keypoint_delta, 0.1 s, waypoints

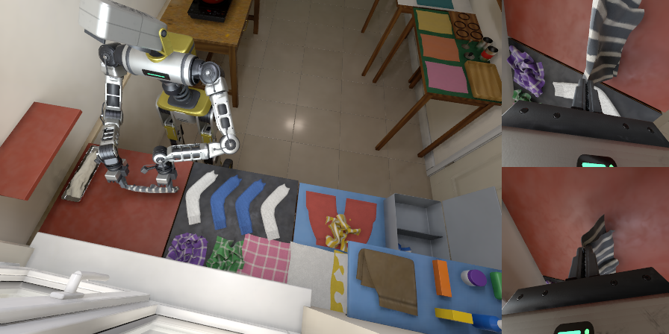R -584 1090 430, -3 94 -33, 6 34 94, 4. L -362 1088 413, -2 94 -34, 7 34 94, 2. Base. Camera 1980, 2 90 44, 100 -2 0

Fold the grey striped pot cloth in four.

R486484480499497494499495485 L489488476493489467492487478 B500500500
